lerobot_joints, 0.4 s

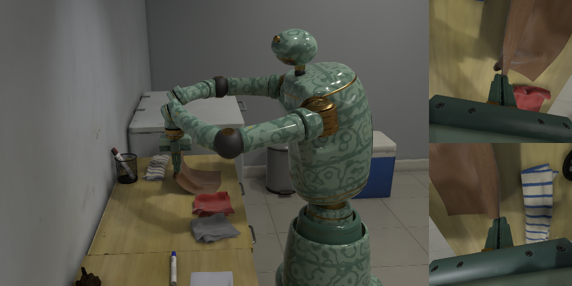R joints 103 24 -85 84 125 -115 8, 587 -112 855, 0 -1 -100, 100 -1 0, 2. L joints 97 21 -75 81 123 -124 11, 592 99 855, -1 -1 -100, -100 1 1, 2. Torso joints 184. Base. Camera 501 1654 1482, -3 -94 -33, -100 4 -3
{"right_j1.pos": 103.3, "right_j2.pos": 24.0, "right_j3.pos": -85.4, "right_j4.pos": 83.7, "right_j5.pos": 124.8, "right_j6.pos": -115.1, "right_j7.pos": 8.2, "right_grip.pos": 2, "left_j1.pos": 96.6, "left_j2.pos": 20.8, "left_j3.pos": -75.1, "left_j4.pos": 80.8, "left_j5.pos": 123.1, "left_j6.pos": -124.1, "left_j7.pos": 10.7, "left_grip.pos": 2, "t1.pos": 184.4, "forward.pos": 0.0, "left.pos": 0.0, "turn_left.pos": 0.0}

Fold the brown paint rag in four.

{"right_j1.pos": 103.5, "right_j2.pos": 26.4, "right_j3.pos": -86.3, "right_j4.pos": 91.4, "right_j5.pos": 122.4, "right_j6.pos": -112.8, "right_j7.pos": 14.1, "right_grip.pos": 3, "left_j1.pos": 95.7, "left_j2.pos": 23.4, "left_j3.pos": -75.0, "left_j4.pos": 87.7, "left_j5.pos": 120.7, "left_j6.pos": -122.8, "left_j7.pos": 11.8, "left_grip.pos": 3, "t1.pos": 184.3, "forward.pos": 0.0, "left.pos": 0.0, "turn_left.pos": 0.0}
